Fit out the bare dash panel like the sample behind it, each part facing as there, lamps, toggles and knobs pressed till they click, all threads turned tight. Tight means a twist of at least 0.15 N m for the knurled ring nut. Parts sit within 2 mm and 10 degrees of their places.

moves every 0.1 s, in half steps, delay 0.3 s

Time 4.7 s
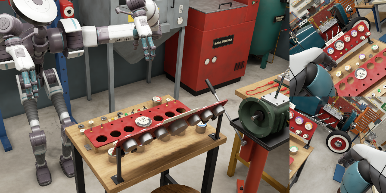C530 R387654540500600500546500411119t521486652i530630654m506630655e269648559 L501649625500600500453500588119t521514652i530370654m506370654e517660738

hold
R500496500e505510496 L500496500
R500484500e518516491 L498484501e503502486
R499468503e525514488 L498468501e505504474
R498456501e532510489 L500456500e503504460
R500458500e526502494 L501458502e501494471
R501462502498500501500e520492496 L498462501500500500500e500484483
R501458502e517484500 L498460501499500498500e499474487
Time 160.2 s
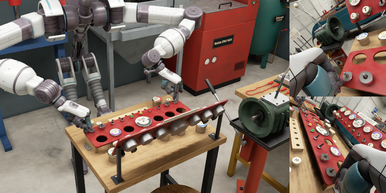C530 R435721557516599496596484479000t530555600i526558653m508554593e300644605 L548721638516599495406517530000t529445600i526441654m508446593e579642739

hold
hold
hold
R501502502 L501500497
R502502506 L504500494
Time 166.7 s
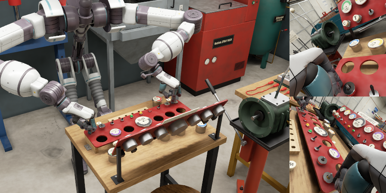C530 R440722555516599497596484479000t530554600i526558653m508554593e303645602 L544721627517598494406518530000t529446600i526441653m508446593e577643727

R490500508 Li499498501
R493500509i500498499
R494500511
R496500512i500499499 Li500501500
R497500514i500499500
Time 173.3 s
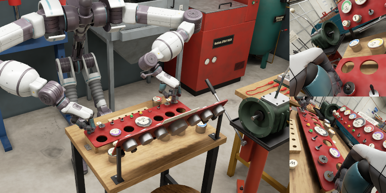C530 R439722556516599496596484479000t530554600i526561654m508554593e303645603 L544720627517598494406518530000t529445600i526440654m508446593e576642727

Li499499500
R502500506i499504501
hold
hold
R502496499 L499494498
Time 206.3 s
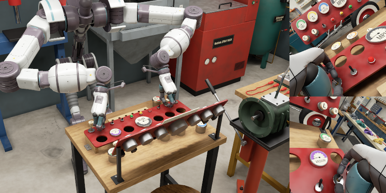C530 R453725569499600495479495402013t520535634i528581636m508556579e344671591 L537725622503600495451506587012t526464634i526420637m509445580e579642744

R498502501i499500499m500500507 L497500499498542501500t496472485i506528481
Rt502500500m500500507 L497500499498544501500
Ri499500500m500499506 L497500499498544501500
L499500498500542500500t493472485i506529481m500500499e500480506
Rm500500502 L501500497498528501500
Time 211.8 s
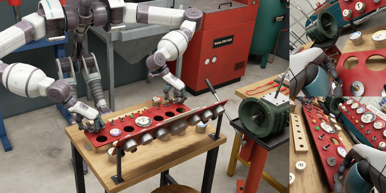C530 R442726561506600498597494478012t524535633i526581635m508555592e307653601 L549725630506600498405506531012t524466633i526421636m509446591e578643735

R498500501500512500500m500500499 L500502500500514500500m500500496
R498500501500522500500t500505499i501494498m500500499 L500502500500524500500t503471485m500500496
R498500501500528500500t501505498i501493497m500500498 L500502500500530500500m500500496
R498502501500532500500t502505498e496496501 L501502497500532500500
R497502499500534500500t502506498i501492496 L499502498498534501500m500500496
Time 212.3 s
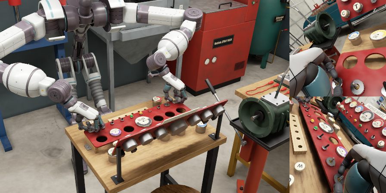C530 R442726561506600498596494473012t523535633i526581636m508555589e307653601 L549725630506600498407506536011t526465634i526420636m509446585e578643736

R498502501500532500500t503507498i502491496 L499502498498532501500e502494538
R497502499500524500500m500500499 L499502498500526500500
R499504498500518500500 L499502498500518500500m500498499
R497504499500514500500t504508497i501490496 L499502496500514500500
R498504501498512501500 L498502494500514500500
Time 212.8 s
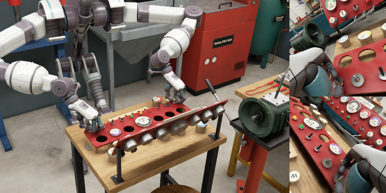C530 R442726562505600497586494449012t522535633i526581636m509555588e306653602 L549725630505600496420506559011t528465634i526420636m509446579e579642745

R498504501498512501500t504510497i501489496m500500499 L498502494500514500500
R499502498502496499500 L499500498500496500500
Rt504511496i501488495 Lt496472484i506528482
hold
Rt503512495i502487494m500500499
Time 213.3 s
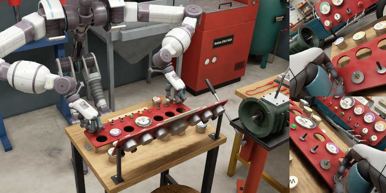C530 R442726562505600497581494442012t522536633i526581636m509555586e306654602 L550725630505600496424506565012t530464634i526420637m509444579e579642749

R499502498
Rt504513495i503486494 Lt498485493i503516492
Lt500501500i500501500
Rt503514494i502485493m500500499 Li500499500
Lt500501500
Rt503516493i502484492 Lt500501500i500498500
Lt500502500i500498500
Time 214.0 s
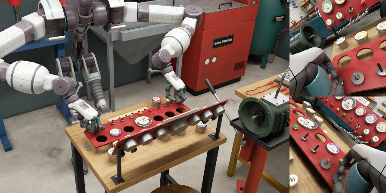C530 R442726561505600497582494443012t524535633i527580636m509555585e306654602 L549725630505600496423506564012t529465634i526420637m509444579e579642748

Lt499503500i500496500m500501504
Rt504517493i503483492m500500499 Lt497502499i499498499m500502508
Lt497501499i500499499m500502509
Rt504518492i503482491m500500499 Lt497500499m500501508
R499502498500508500500 Lm500500506
R499502498500518500500t505519491i504481490m500500499
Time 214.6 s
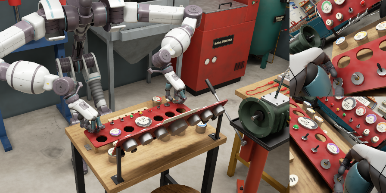C530 R442726561505600497582494444012t523535633i526580636m509555584e306654602 L549725630505600496423506564016t526467633i525416636m509446586e579642748

R499502498498526501500
R500502500498530501500t505521491i504480490 Lm500500501
R500502500500532500500
R498502501500534500500t505522490i502479489m500501499
R498502501500536500500e519510493
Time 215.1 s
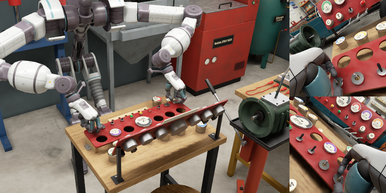C530 R442726561504600496575494434012t523535633i527580636m509555582e307655601 L549725630505600496423506564016t525467633i526416636m509446592e579642748

R497502499500538500500t507522489
R497502499500538500500t508523489i505478488m500500499
R497502499498540501500
R498502501498536501500t509524488i503477487e532510487
R506502504500526500500i497477486m500500499
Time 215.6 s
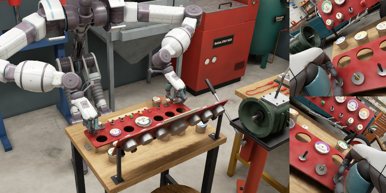C530 R442726561504600496552494415012t520536633i526580636m509556582e310658600 L550725630505600496423506564016t525467633i526416636m509446593e579642748

R505504502501518502500t507525487
R503504501501516502500
R500500500500498500500t511526486i499475485
hold
Rt513527485i500474484m500500499
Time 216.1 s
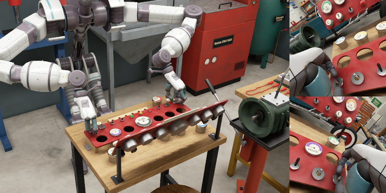C530 R441725561502600494530494405011t519536633i532579636m509555580e316661597 L549725630505600496423506564016t525467633i526416636m509446593e579642748

hold
Rt515529484i503474483
Rt512525488i501477486 Lt500501500
Rt506511496i500489495 Lt499503500i499497499
Rt500499500i499500500
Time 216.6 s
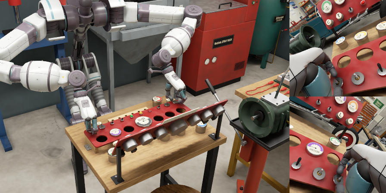C530 R442725561503600494534494406011t518536634i530580636m509555579e315660598 L550725630505600496423506564016t525467633i526416636m509446593e579642748

Ri499501500 Li500498500
R497502499500504500500t499498500 Lt500501500
Ri500502500
R500500500t500497500i500504500m500500501
Rt502494500i499507500m500499504
Rt504496500i497505499m500500507
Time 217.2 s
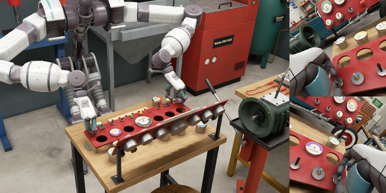C530 R441726561503600494532494406013t518535634i529581637m509555579e315660598 L549725630505600496423506564020t524470633i525413635m509446593e579642748

Rt505498500m500500507
R500498500i498500499m500500507 L500498500
R500480500m500499506 L500482500
R498456501i499500500m500500505 L501462497
R478432504500492500500t501500500e467462509 L512444480501490502500
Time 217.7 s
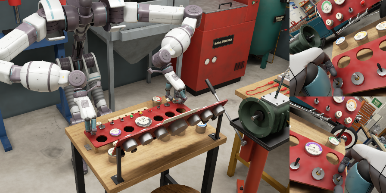C530 R441725561503600494532494406021t522530634i527587636m509555586e315660598 L549725630505600496423506564020t524470633i525413635m509446593e579642748

R452420509503484501500m500500501 L525436455503476503500
R428416507503478501500 L536436438504468505500e493472429
R419418509504476500500 L535446432504468505500e492472426
R416418510504474500500 L531460442503472503500e492478436
R415422514505472502500 L523472461503478501500e492488447
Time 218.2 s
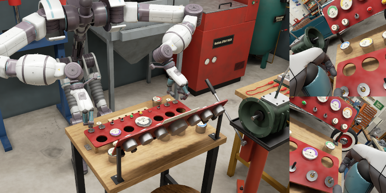C530 R437713562503600494537494407020t524530634i525587636m509555593e309654600 L552715626504600497419505558020t524470633i525413635m509446593e579639745

R415416514503472503500 L514480477500488500500
R413420515503472503500
R417422514503474501500
R423432512505476502500
R438446507505480502500
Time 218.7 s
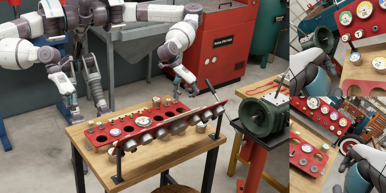C530 R414691566502600497559497420020t524530634i525587636m509554593e283642618 L559705614501600500408501539020t524470633i525413635m509446593e577634731

R455460505503484501500
R473478502
hold
hold
R502500499
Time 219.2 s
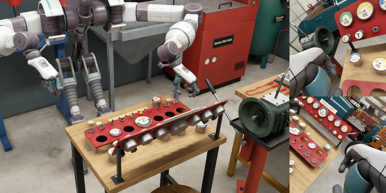C530 R398676568501600499573499431020t524530634i525587636m509554593e272639630 L559705614501600500408501539020t524470633i525413635m509446593e577634731

hold
hold
hold
R498498501
hold
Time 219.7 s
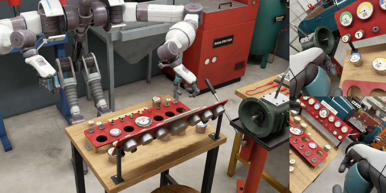C530 R397676569501600500573499432020t524530634i525587636m509554593e272639630 L559705614501600500408501539020t524470633i525413635m509446593e577634731

hold
L500500500500498500500
hold
Ri500501501m500500501
Rt500495507i500508509m499501510
Rt500481517i502523518m498510533
Rt498466518i504534516m499542554
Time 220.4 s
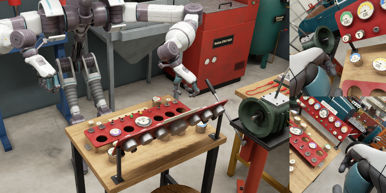C530 R397676569501600500573499432020t524530634i525587636m509554593e272639630 L559705614501600500408501538020t524470633i525413635m509446593e577634730

Rt498464510i507531507m501571548
Rt498476501i507516500m502555526
Ri504506499m502532504
Rm501514499
hold
